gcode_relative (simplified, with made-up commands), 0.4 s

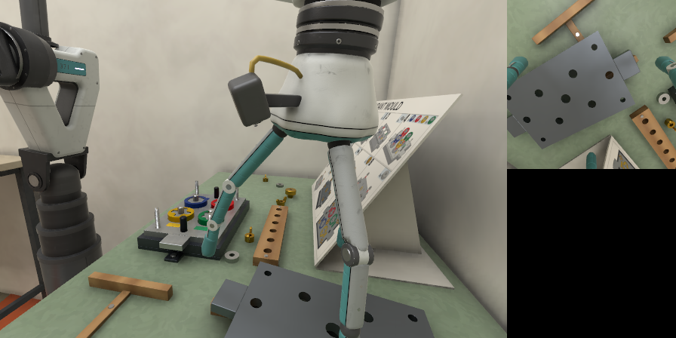R 700 -352 902, -8 7 -99, -40 91 10, 175, tips 0 -96 200, 84 49 200, -84 48 200. Base. Camera 700 -579 1066, -19 95 -24, 98 20 2

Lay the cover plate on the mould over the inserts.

G91 G1 X0.0 Y-1.2 Z-33.4 A-0.3 B0.4 C-0.5 S174.9
